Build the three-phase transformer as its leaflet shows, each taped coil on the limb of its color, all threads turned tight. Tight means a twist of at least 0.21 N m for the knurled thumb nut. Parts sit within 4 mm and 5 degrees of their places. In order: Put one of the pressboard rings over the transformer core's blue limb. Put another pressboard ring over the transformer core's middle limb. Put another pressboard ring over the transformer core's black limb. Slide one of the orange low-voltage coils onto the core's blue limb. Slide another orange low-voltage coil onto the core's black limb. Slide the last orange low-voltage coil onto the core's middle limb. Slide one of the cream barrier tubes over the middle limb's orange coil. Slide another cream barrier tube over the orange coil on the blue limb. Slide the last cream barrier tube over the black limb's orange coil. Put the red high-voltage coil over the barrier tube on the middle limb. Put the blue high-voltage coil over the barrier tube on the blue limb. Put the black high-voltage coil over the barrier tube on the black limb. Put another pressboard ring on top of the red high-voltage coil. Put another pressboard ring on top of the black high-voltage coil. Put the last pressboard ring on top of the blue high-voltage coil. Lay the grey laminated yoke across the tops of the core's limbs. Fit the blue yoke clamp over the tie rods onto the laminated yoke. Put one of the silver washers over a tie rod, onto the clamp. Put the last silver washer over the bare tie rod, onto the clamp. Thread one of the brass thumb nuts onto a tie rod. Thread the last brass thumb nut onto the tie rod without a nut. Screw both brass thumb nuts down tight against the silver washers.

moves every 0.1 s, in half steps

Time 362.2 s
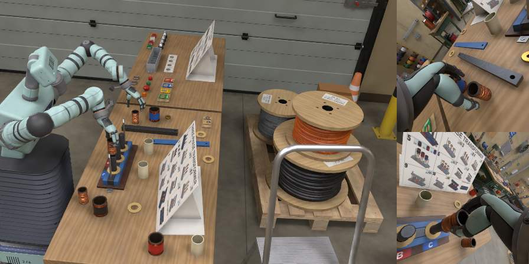C535 R425765603500600499566499425033t512515604i518560605m503560605e370714557 L434791716500600500405500532065t513500605i518422606m503422605e361738779

hold
hold
L497496497
R497496497 L498496494
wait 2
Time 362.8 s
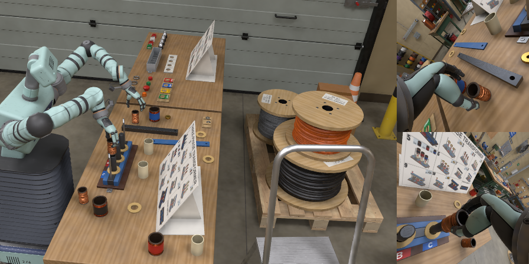C535 R425765603500600499566499425033t512515604i518560605m503560605e370714557 L434790716500600500405500532065t513500605i518422606m503422605e362738779

hold
R497508499
R497520499
R497522499
